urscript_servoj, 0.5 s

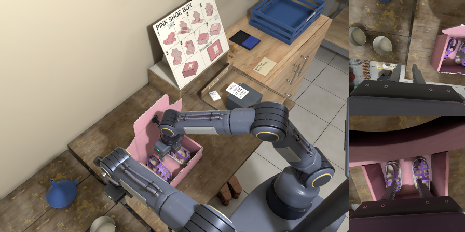R joints -55 54 -35 79 9 60 26, 492 56 87, 8 -1 -100, -2 -100 0, 54. L joints -13 15 -18 93 -16 71 4, 447 292 171, 0 0 -100, 6 -100 0, 30. Torso joints 489. Base. Camera 81 467 1124, 40 -43 -81, -73 -68 0
servoj([-0.9650, 0.9354, -0.6088, 1.3750, 0.1517, 1.0511, 0.4618]) # right
rq_move(130) # right
servoj([-0.2287, 0.2704, -0.3170, 1.6169, -0.2791, 1.2469, 0.0679]) # left
rq_move(187) # left
set_torso([0.489])
set_base([0.000, 0.000, 0.0000])

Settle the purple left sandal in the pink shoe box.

servoj([-0.9464, 1.1245, -0.5704, 1.2333, 0.2013, 1.0147, 0.5869]) # right
servoj([-0.2291, 0.2690, -0.3169, 1.6183, -0.2792, 1.2468, 0.0685]) # left
